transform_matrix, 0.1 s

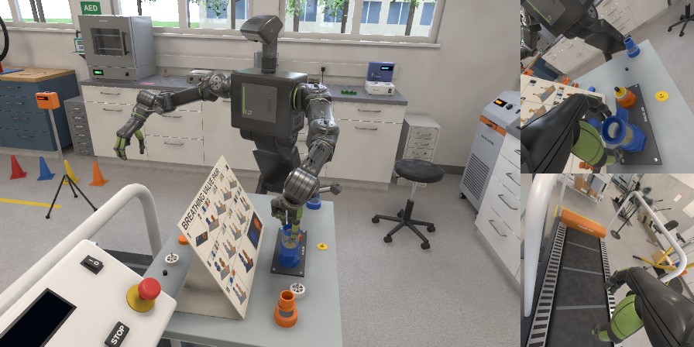R 455 -364 181, 1 3 -100, 99 -15 1, 64, tips 15 7 124, 24 86 126, 6 86 125, -10 41 66, -22 39 59. L 524 355 132, 0 0 -100, 76 65 0, 57, tips 15 -11 125, 24 -82 125, 6 -83 126, -10 -40 63, -21 -39 57. Base. Camera 1289 674 692, -79 -44 -43, -50 87 3
right matrix: 0.151 0.988 0.014 0.455 0.988 -0.151 0.031 -0.364 0.032 0.010 -0.999 0.181; gripper: 0.064; thumb: 0.015 0.007 0.124; index: 0.024 0.086 0.126; middle: 0.006 0.086 0.125; ring: -0.010 0.041 0.066; little: -0.022 0.039 0.059
left matrix: -0.650 0.760 -0.002 0.524 0.760 0.650 0.002 0.355 0.003 0.000 -1.000 0.132; gripper: 0.057; thumb: 0.015 -0.011 0.125; index: 0.024 -0.082 0.125; middle: 0.006 -0.083 0.126; ring: -0.010 -0.040 0.063; little: -0.021 -0.039 0.057
base: 0.000 0.000 0.000

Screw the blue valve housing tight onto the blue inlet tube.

right matrix: 0.151 0.988 0.014 0.455 0.988 -0.151 0.031 -0.364 0.032 0.009 -0.999 0.180; ring: -0.010 0.041 0.065; little: -0.021 0.039 0.059
left matrix: -0.830 0.558 -0.004 0.524 0.558 0.830 0.003 0.354 0.005 0.000 -1.000 0.131; gripper: 0.056; thumb: 0.015 -0.012 0.125; ring: -0.010 -0.040 0.065; little: -0.021 -0.039 0.058
